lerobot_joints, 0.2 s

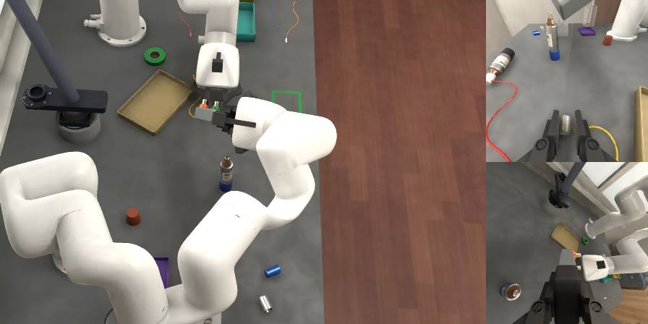R joints 112 -73 -86 129 -18 74 -140, 353 -111 998, -60 57 -56, 11 75 65, 27. L joints 50 17 -28 156 106 64 -167, 317 60 827, -1 -87 -50, -100 2 0, 21. Camera 339 -1096 2207, 3 59 -81, 100 3 6
{"right_j1.pos": 112.1, "right_j2.pos": -73.1, "right_j3.pos": -85.8, "right_j4.pos": 128.6, "right_j5.pos": -17.7, "right_j6.pos": 74.2, "right_j7.pos": -139.7, "right_grip.pos": 31, "left_j1.pos": 50.1, "left_j2.pos": 16.6, "left_j3.pos": -28.5, "left_j4.pos": 155.6, "left_j5.pos": 106.1, "left_j6.pos": 64.4, "left_j7.pos": -166.8, "left_grip.pos": 24}

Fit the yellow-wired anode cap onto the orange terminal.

{"right_j1.pos": 112.1, "right_j2.pos": -73.2, "right_j3.pos": -85.8, "right_j4.pos": 128.5, "right_j5.pos": -17.7, "right_j6.pos": 74.3, "right_j7.pos": -139.8, "right_grip.pos": 0, "left_j1.pos": 50.1, "left_j2.pos": 16.5, "left_j3.pos": -28.4, "left_j4.pos": 155.7, "left_j5.pos": 106.2, "left_j6.pos": 64.3, "left_j7.pos": -166.9, "left_grip.pos": 0}
